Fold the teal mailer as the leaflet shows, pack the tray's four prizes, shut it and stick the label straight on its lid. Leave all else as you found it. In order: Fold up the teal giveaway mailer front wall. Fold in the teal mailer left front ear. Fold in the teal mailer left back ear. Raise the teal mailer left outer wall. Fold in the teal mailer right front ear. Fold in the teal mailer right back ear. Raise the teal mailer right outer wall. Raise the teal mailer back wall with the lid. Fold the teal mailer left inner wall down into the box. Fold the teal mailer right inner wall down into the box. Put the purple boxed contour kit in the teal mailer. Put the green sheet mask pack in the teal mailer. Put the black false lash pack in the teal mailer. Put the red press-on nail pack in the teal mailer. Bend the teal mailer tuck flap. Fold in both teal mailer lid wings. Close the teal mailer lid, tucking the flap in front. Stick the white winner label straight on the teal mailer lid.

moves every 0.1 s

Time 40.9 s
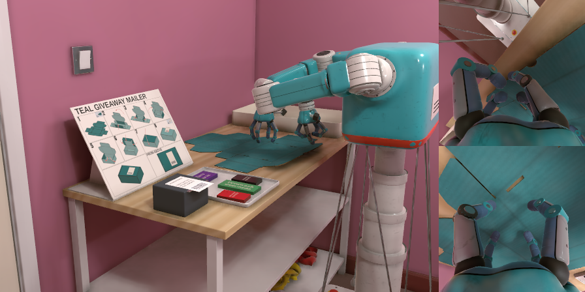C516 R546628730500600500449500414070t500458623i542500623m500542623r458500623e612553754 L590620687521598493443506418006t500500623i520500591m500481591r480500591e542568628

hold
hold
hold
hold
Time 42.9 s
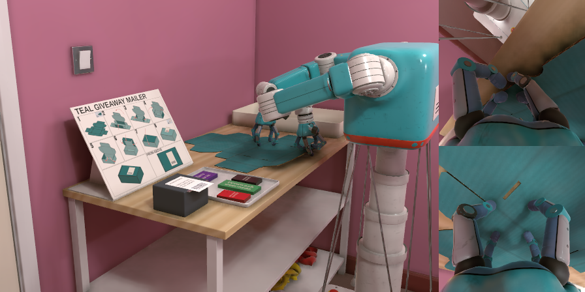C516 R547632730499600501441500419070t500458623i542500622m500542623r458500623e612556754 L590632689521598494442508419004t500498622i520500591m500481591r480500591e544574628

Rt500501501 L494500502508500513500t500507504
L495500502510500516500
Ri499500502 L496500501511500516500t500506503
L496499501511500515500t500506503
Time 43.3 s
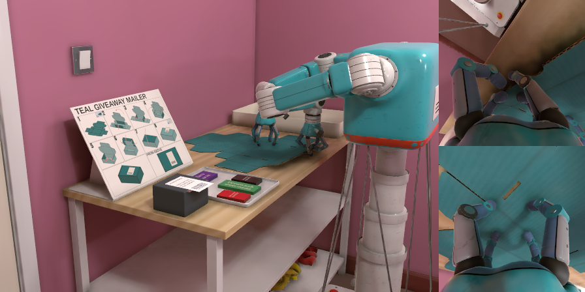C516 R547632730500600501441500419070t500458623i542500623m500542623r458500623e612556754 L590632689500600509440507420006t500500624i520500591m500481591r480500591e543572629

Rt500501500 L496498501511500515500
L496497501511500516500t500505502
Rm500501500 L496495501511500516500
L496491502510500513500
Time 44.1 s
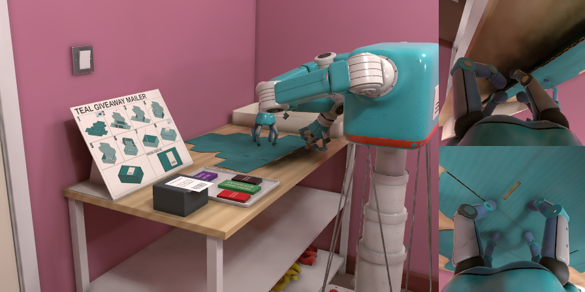C516 R547632730500600500441500419071t500458623i542500623m500542623r458500623e612556754 L587627691464586535438506422009t500503625i520500591m500481591r480500591e545568633

Rt500502500m500499500 L490487508504499504500t500499499
L487486509505494500500t500499500
L485485510506489496500e495495496
L483486512505487493500t500499500
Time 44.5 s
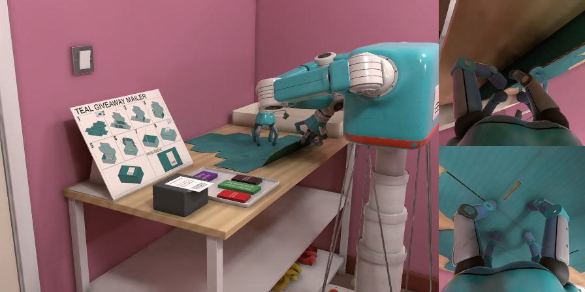C516 R547632730500600500441500419070t500458623i542500623m500542623r458500623e612556754 L582621694460583538445511417008t500502624i520500591m500481591r480500591e544565633

L480488514504487492500t500498499
Rr499500502 L478492515504486492500
L477495516504486492500t500497499
L477499517504486492500t500497499
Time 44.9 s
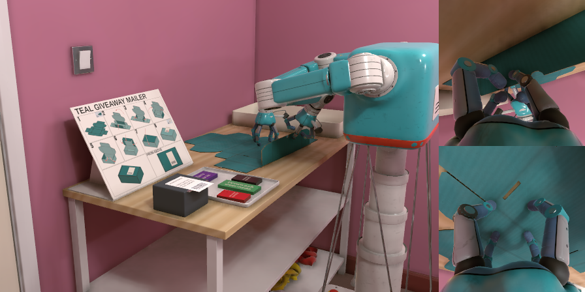C516 R547632730500600500441500419070t500458623i542500623m500541623r458500623e612556754 L574618700462586535465522409007t500501624i520500591m500481591r480500591e542566630

Ri499500502 L478504516504486492500
L479509515504487493500t500497498
L482510513503489494500
L495501503500494494500
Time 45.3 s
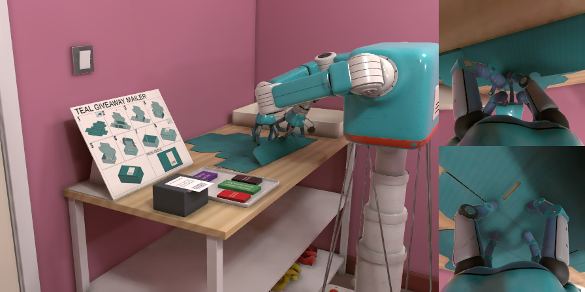C516 R547632730499600500441500419069t500459623i542500623m500541623r458500623e612556754 L566620705464588533484529406005t500499623i520500591m500481591r480500591e543570629

L510489493498498494500
L518484487496500495500t500501500
Rt500500499r499500501 L521483486496500495500t500501501
L516480490496500494500t500501501
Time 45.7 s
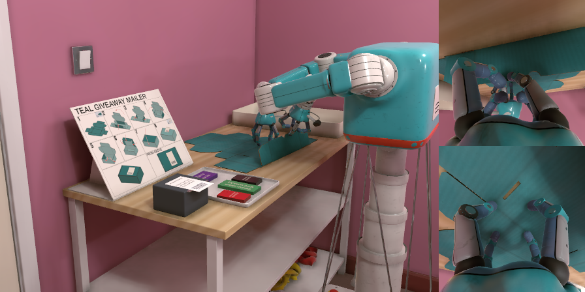C516 R547632730499600500441500419069t500459623i542500623m500541623r458500623e612556754 L571616702471591528489526404005t500499622i520500591m500481591r480500591e542569629

Rt500499500 L509478492496500494500t500501501e497488502
L500484489496500496500e493490496
Ri499500501 L493492483497500497500
L488495474498499498500
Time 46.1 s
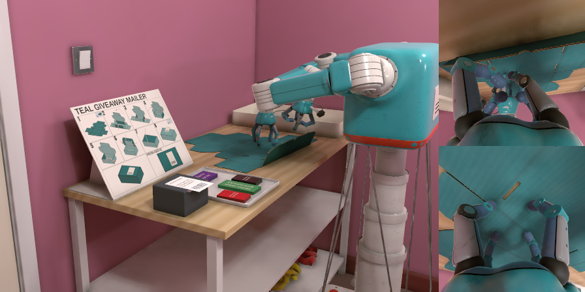C516 R547632730500600500441500419069t500459623i542500623m500541623r458500623e612556754 L574608695477595523491521403006t500500623i520500591m500481591r480500591e540565627

Rr500500501 L485494468497499498500
L483494463497499497500
L481494458496499497500
L480497456496499497500
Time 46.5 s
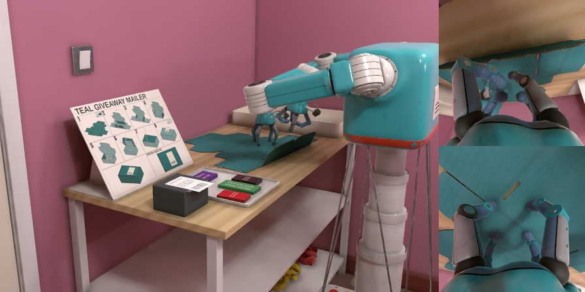C516 R547632730500600500441500419069t500459623i542500623m500541623r458500623e612556754 L567606679480596519493518402006t500500623i520500591m500481591r480500591e532565612

L479501456496498497500
Rt500499500 L481504460496498498500
L483506464496499498500
L485506468497499498500
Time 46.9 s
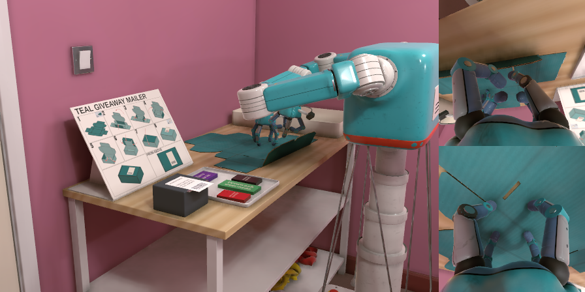C516 R547632730500600500441500419069t500459623i542500623m500541623r458500623e612556754 L560607662483598514496514401006t500500623i520500591m500481591r480500591e528565593

Ri500500502 L487505472498499498500
L489504478498500498500
L492503483498500499500
L495501491
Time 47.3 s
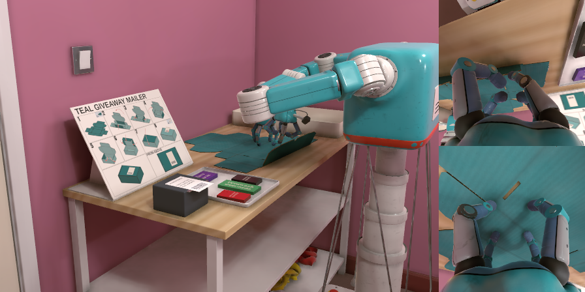C516 R547632730500600500441500419070t500458623i542500623m500541623r458500623e612556754 L554609650485598511497510401006t500500623i520500591m500481591r480500591e527564580

hold
Rt500499501
hold
hold
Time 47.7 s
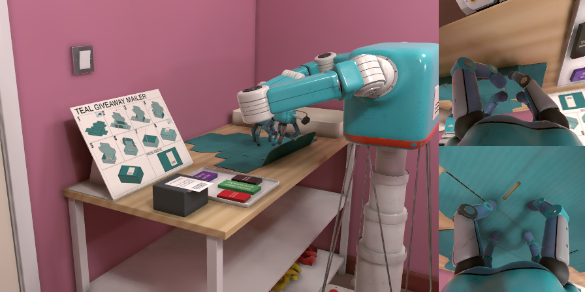C516 R547632730500600500441500419070t500458623i542500623m500541623r458500623e612556754 L554609649485598511497510401006t500500623i520500591m500481591r480500591e527564580

hold
L498500501
Rt500499500 L498500502
L498500502
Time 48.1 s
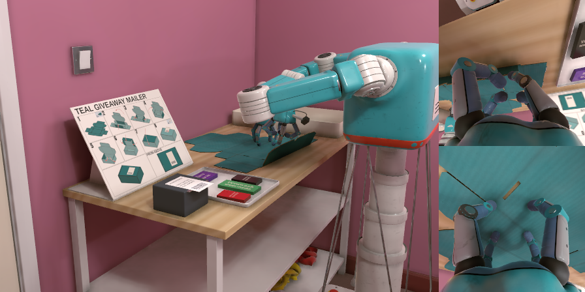C516 R547632730500600501441500419070t500458623i542500623m500541623r458500623e612556754 L554609649485598510497510401006t500500623i520500591m500481591r480500591e527564580

hold
hold
L499508500
L497516500
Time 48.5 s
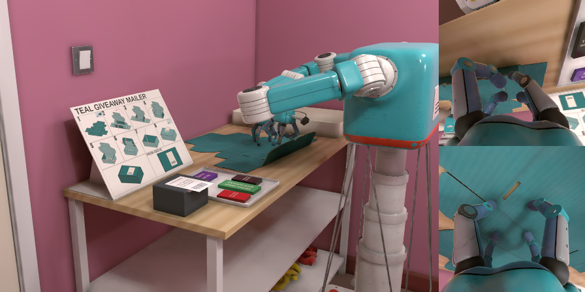C516 R547632730500600500441500419070t500458623i542500623m500541623r458500623e612556754 L553610649485598511497510401006t500500623i520500591m500481591r480500591e528565580

L494520502
L492519506
L491519507
L491517507
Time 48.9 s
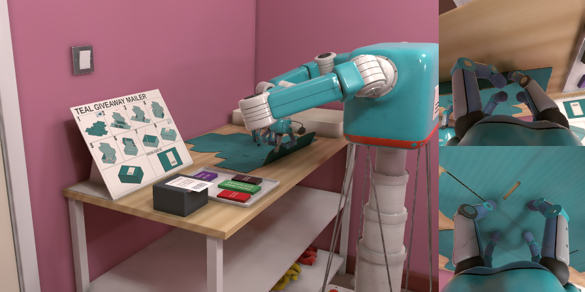C516 R547632730500600500441500419070t500458623i542500623m500541623r458500623e612556754 L551620651486598510497510401006t500500623i520500591m500481591r480500591e529569579

L490510507
L488502508499501499500
L483495512498507499500
L480492516497512498500
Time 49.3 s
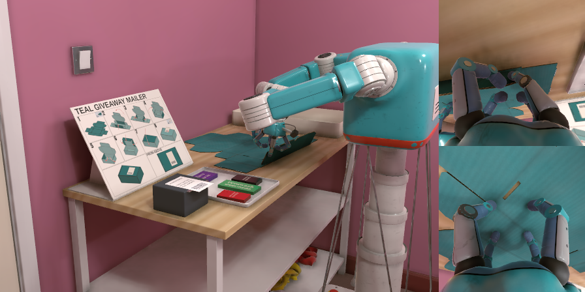C516 R547632730500600500441500419070t500458623i542500623m500541623r458500623e612556754 L546622654487599510495509401006t500500623i520500591m500481591r480500591e529569581

L483492518496513498500
L487494518496512498500
L489495517497511498500t500499499
L491495517497512498500
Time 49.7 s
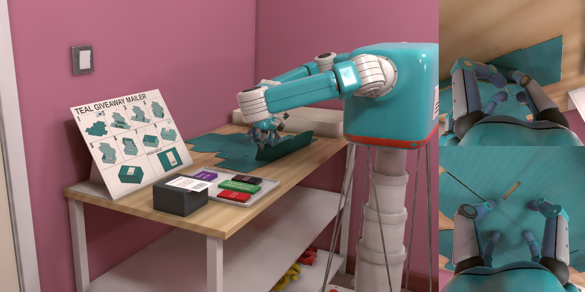C516 R547632730500600500441500419070t500458623i542500623m500541623r458500623e612556754 L540619662491599506474504403007t500501624i520500591m500481591r480500591e527565588

L496494520497514497500
L502493523496516497500t500498499
L508492522496517497500
L514493520497516496500
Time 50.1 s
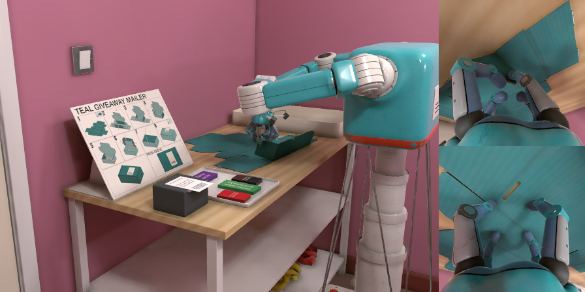C516 R547632730500600500441500419070t500458623i542500623m500541623r458500623e612556754 L540616671497600502452500412007t500501624i520500591m500481591r480500591e528563599

L518496519498517497500
L521500519499519499500
L525503515499519499500t500498498
L527505510500518499500
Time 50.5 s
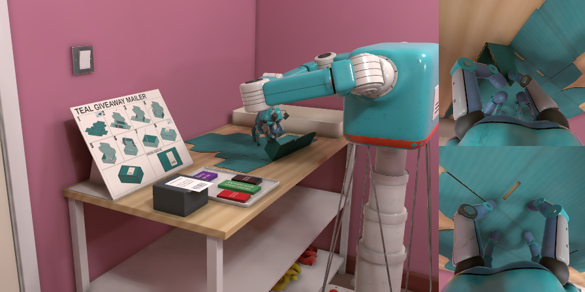C516 R547632730500600500441500419070t500458623i542500623m500541623r458500623e612556754 L549616678499600500432500426007t500500623i520500591m500481591r480500591e530563608

L525507504500515500500t500498499
L522508499500513500500
L518508497500510500500t500498499
L511506497500506500500t500498499
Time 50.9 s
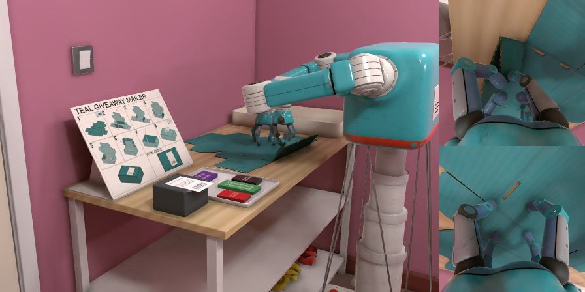C516 R547632730500600500441500419070t500458623i542500623m500541623r458500623e612556754 L560619679499600500417500444005t500499623i520500591m500481591r480500591e532565611

L497499499500497499500
Rt500498500 L484491501500489499500t500499500
L480489499500487500500t500500501
L482491497500488500500t500501501
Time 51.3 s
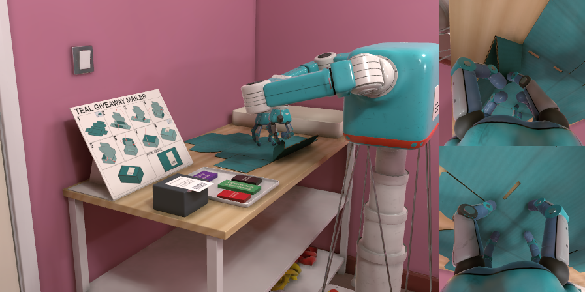C516 R547632730500600500441500419070t500458623i542500623m500541623r458500623e612556754 L557618678500600500422500437004t500498622i520500591m500481591r480500591e531564609

Rt500499500 L484493495500488500500t500501501
L484494494500488500500t500501500
L486496492500489500500t500501500
L488498490500490501500t500501500e496496487
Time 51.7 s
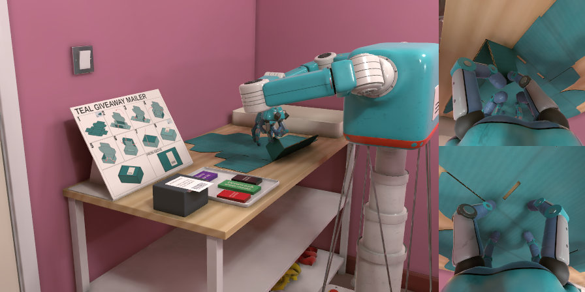C516 R547632730500600500441500419071t500457623i542500623m500541623r458500623e612556754 L550615675500600500436500423005t500499623i520500591m500481591r480500591e529563605

L489498489500490501500e496496486
Rt500500499 L489497488501489501500
Rt500501500 L494494483501488501500
L501488479502489502500
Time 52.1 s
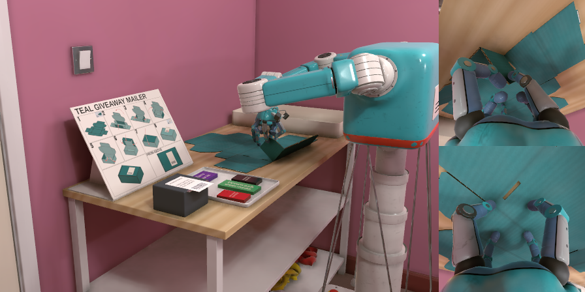C516 R547632730500600500441500419070t500458623i542500623m500541623r458500623e612556754 L546613669498600502450500413006t500500623i520500591m500481591r480500591e528561598

L509479480502492502500
Ri500500502 L513474483501496501500
L509482490
hold
